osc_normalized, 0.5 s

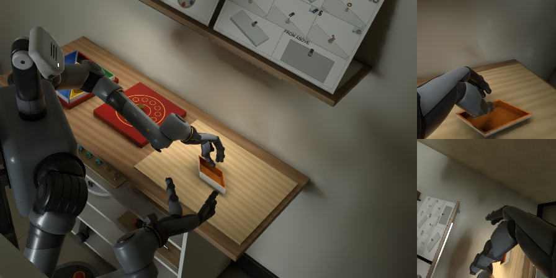R 354 -317 406, 53 84 13, 82 -48 -31, 96, tips 17 -13 122, 29 106 123, 6 107 125, -18 107 121. L 639 17 71, 22 -51 -83, -91 -41 1, 20, tips 17 -29 123, 25 -65 125, 6 -65 125, -13 -41 66. Base. Camera -78 -1035 1399, 39 61 -69, 89 -44 12

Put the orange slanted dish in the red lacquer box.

[0.000, 0.000, 0.000, 0.000, 0.000, 0.000, -1.00, 0.000, 0.000, 0.000, 0.000, 0.000, 0.000, 0.000, 0.000, 0.000, 0.000, 0.000, 0.000, 0.006, -0.013, -0.150, 0.007, 0.007, -0.013, 0.59, 0.000, 0.000, 0.000, 0.000, 0.000, 0.000, 0.000, 0.000, 0.000, 0.000, 0.000, 0.000, 0.000, 0.000, 0.000]
